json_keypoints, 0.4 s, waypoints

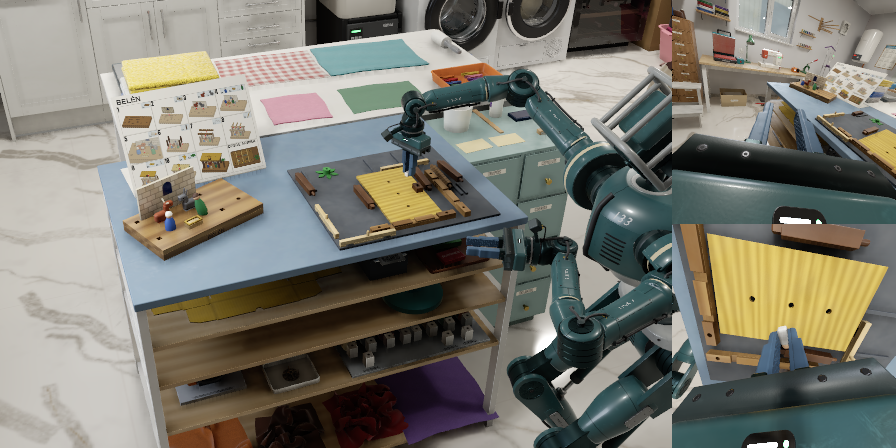R 488 -492 101, 0 0 -100, 57 -82 0, 13. L 454 13 178, 97 -26 1, -26 -97 -1, 30. Base. Camera 974 1445 1225, -12 -83 -55, -99 14 0
{"right": {"points": [487.5, -492.3, 221.4, 478.5, -478.6, 101.4, 497.3, -505.6, 101.4]}, "left": {"points": [337.6, 44.0, 177.7, 447.1, -11.3, 178.1, 460.0, 37.5, 178.8]}, "base": [0.0, 0.0, 0.000]}

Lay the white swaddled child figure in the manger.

{"right": {"points": [489.0, -492.4, 221.3, 483.3, -484.0, 101.3, 494.8, -500.5, 101.3]}, "left": {"points": [338.6, 44.0, 177.3, 448.0, -11.3, 177.5, 461.1, 37.4, 178.1]}, "base": [66.7, 6.6, 0.003]}
